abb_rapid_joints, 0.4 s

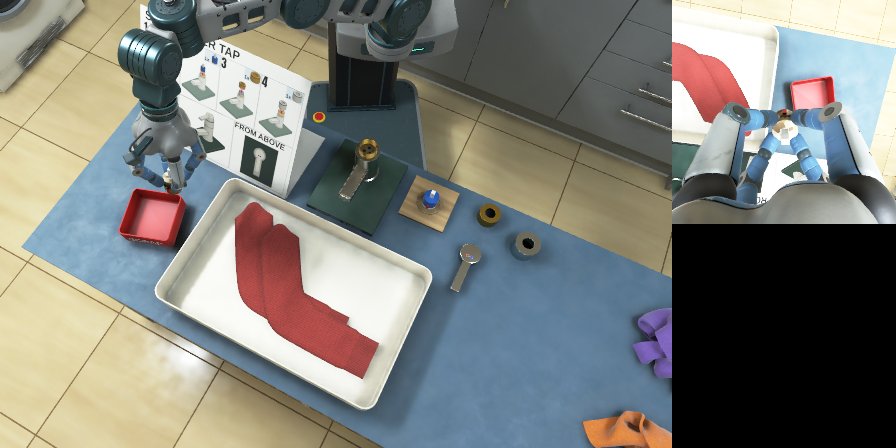R joints -4 64 52 38 -32 74 127, 578 -441 211, 25 -14 -96, -89 -42 -17, 28, tips 0 -23 156, 25 0 157, 0 23 157, -22 0 157. Torso joints 577. Base. Camera 1047 -144 1057, -39 1 -92, 4 100 0
MoveAbsJ [-4.2,64.1,51.8,37.6,-31.5,73.6,127.3], vmax, fine, tool0;
g_MoveTo 27.8;
Set_thumb [0.0,-23.4,156.3];
Set_index [25.4,0.0,156.8];
Set_middle [0.0,23.5,156.9];
Set_ring [-21.8,0.0,157.1];
Set_torso [577.3];
Set_base [0.0,0.0,0.0];

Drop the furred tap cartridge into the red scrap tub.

MoveAbsJ [25.3,29.3,61.7,24.1,-23.8,81.7,123.4], vmax, fine, tool0;
g_MoveTo 13.2;
Set_thumb [0.0,-6.0,147.4];
Set_index [-3.4,0.0,141.2];
Set_middle [0.0,-4.2,141.5];
Set_ring [6.7,0.0,140.5];
Set_base [0.1,0.0,0.0];
